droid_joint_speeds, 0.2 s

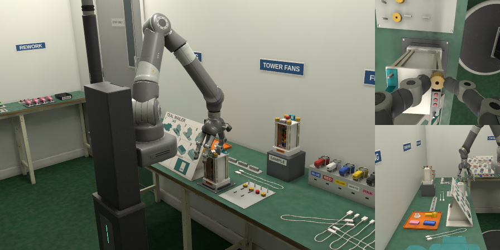R joints -45 31 -52 136 38 39 123, 426 -15 199, 0 0 -100, -100 -3 0, 16, tips 0 -21 175, 30 95 176, 0 18 178, -30 94 177. Torso joints 865. Base. Camera -709 -1259 881, 59 75 -31, 78 -63 -4

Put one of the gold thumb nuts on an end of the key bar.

[-0.40, 0.31, -0.49, 0.00, 0.38, 0.36, 1.46, 0.99, 0.000, 0.000, 0.000, 0.000, 0.000, 0.000, 0.000, 0.000, 0.000, 0.000, 0.000, 0.000, 0.000, 0.000, 0.000, 0.00]
